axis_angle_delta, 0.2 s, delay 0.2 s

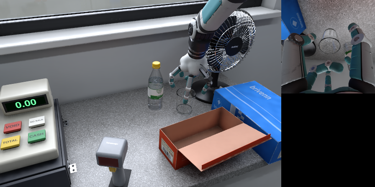R 429 -624 136, 12 -21 -97, 98 -16 16, 111, tips 0 -63 147, 85 -28 147, 37 51 147, -37 51 147, 20 7 93. Camera 271 171 612, 35 -76 -55, -91 -42 -1

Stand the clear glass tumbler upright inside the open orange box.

position: 0.7 -0.3 -4.2; gripper: 11.1; thumb: 0.0 0.0 0.1; middle: 0.0 0.1 0.0; ring: -0.1 0.1 0.0; little: 0.0 0.0 0.1
